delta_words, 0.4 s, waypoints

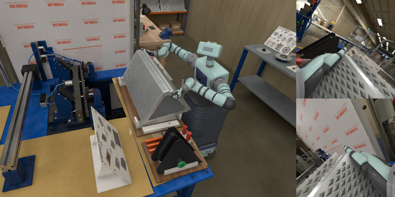R -15 811 1644, -80 22 -56, -56 7 83, 0, tips 56 81 66, 20 42 58, 4 39 46. L 177 812 1068, -98 22 -3, -4 -7 100, 0, tips 56 -81 66, 20 -42 57, 4 -39 46. Base. Camera 1984, 3 62 78, 100 -5 0

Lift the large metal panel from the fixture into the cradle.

R left 2 down 23 near 2 tipaway 2 cw 1 tipright 3t498500501i500499497m500502498 L left 3 down 21 away 3 tipaway 1 ccw 1 tipright 4t498500501i500500496m500498498 B500500500
